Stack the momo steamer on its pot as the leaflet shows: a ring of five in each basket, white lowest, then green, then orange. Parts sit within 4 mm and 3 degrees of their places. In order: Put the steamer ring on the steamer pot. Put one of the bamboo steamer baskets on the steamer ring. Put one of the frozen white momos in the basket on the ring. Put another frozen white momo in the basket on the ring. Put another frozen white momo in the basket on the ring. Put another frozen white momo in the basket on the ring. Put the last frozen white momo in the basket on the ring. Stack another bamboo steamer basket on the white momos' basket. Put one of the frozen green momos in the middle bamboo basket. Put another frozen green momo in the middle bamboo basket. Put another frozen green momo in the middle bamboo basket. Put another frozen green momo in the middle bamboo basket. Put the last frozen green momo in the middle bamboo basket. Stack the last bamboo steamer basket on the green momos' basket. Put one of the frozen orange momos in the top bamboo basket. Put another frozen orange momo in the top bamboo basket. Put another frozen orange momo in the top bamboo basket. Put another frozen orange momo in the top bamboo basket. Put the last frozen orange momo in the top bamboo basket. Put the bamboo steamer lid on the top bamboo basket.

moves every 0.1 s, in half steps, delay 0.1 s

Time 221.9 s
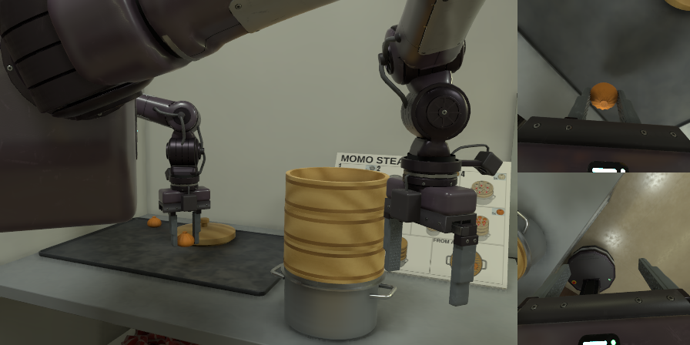C509 R551558395500600500538500407110e532467326 L461582515500600500590500544041e393490520

L563452465500494500500
L544454477
Re501500502 L537456481499496498500e544484511
Re501500502 L538454478499494498500e549468508
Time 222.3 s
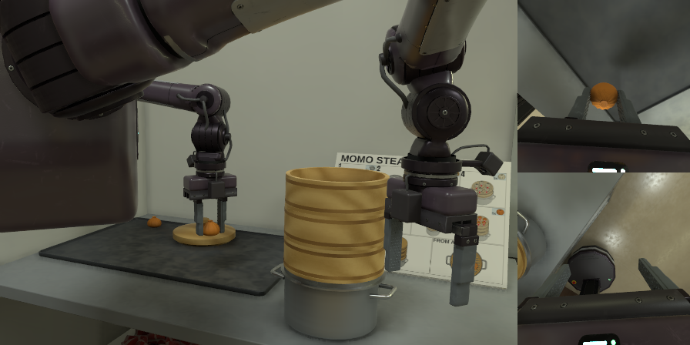C509 R551558395500600500538500407110e532467326 L474572509500600500588500547041e405488523

L542444472500494500500e559454506
L545436465501494502500e564442503
L549430459500494500500e563436497
L550422452500494500500e563432490
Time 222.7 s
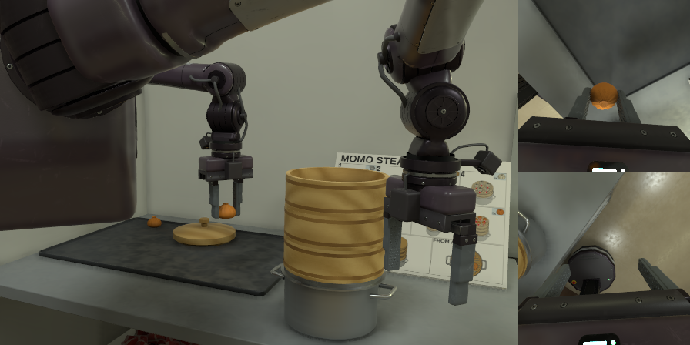C509 R551558395500600500538500407110e532467326 L484559502500600500586500552041e417476524

L547420447498492501500e563430483
L548420444498492501500e561424475
L549420443500494500500e557410462
L549424443500494500500e552404448
